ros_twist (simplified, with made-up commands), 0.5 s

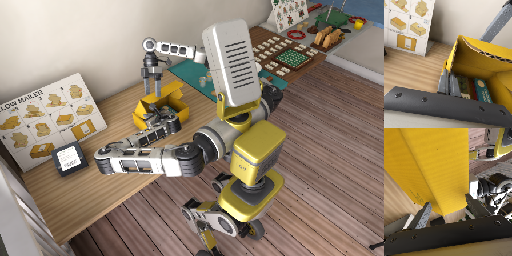R 471 58 1011, -36 34 -87, -92 0 39, 82. L 457 116 918, 92 1 -39, 1 -100 1, 2. Base. Camera -350 577 1773, 51 -47 -72, -69 -73 -1

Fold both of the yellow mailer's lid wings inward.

right_twist: {linear: {x: 0.001, y: 0.008, z: -0.008}, angular: {x: 0.00, y: 0.00, z: 0.00}}
right_gripper: {position: 0.082}
left_twist: {linear: {x: 0.000, y: 0.000, z: 0.001}, angular: {x: 0.00, y: 0.00, z: 0.00}}
left_gripper: {position: 0.000}
cmd_vel: {linear: {x: 0.000, y: 0.000}, angular: {z: 0.000}}
